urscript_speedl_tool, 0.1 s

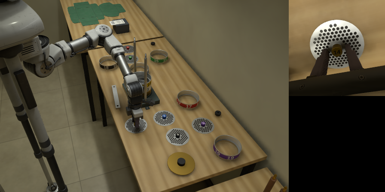R -43 1015 982, 0 100 0, 33 0 -94, 36. Base. Camera 1034, 0 65 76, 100 0 0

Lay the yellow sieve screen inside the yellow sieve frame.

speedl(in_tool([-0.001, 0.000, 0.005, 0.00, 0.00, 0.00]), a=5)
rq_move(255)
set_base([0.000, 0.000, 0.00])
